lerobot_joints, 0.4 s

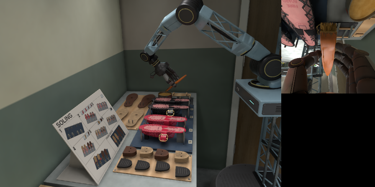R joints -2 50 -41 94 8 81 58, 529 -304 163, -65 2 -76, -12 -99 8, 37, tips 0 -31 175, 30 29 178, 0 29 178, -30 29 178. Torso joints 488. Camera 592 1146 604, 12 -94 -33, -99 -10 -6
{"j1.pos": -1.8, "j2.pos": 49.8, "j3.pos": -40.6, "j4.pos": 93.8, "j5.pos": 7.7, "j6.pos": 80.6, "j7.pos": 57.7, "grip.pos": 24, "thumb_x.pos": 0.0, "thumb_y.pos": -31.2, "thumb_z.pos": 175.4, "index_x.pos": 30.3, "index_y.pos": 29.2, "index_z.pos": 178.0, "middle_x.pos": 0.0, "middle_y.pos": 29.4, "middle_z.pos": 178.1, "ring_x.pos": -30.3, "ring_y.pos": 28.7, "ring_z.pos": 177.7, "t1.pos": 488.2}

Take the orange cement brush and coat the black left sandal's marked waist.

{"j1.pos": -4.3, "j2.pos": 48.3, "j3.pos": -40.3, "j4.pos": 95.8, "j5.pos": 8.2, "j6.pos": 81.1, "j7.pos": 59.6, "grip.pos": 15, "thumb_x.pos": 0.0, "thumb_y.pos": -7.3, "thumb_z.pos": 167.4, "index_x.pos": 30.3, "index_y.pos": 15.3, "index_z.pos": 174.2, "middle_x.pos": 0.0, "middle_y.pos": 15.4, "middle_z.pos": 174.3, "ring_x.pos": -30.3, "ring_y.pos": 15.8, "ring_z.pos": 174.1, "t1.pos": 488.2}
